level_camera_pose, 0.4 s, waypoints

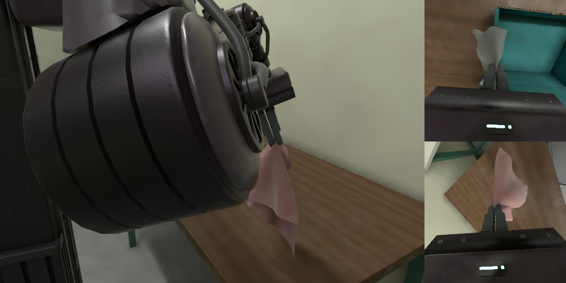R 117 175 516, 38 91 12, -92 38 2, 2. L -34 261 919, 0 100 0, -48 0 88, 4. Base. Camera 446, 0 33 94, 100 0 0
R529544379538591512408538502002 L491565480500600500452500588004 B500500500

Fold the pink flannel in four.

R530544385540591512409538513005 L488568486500600500452500588006
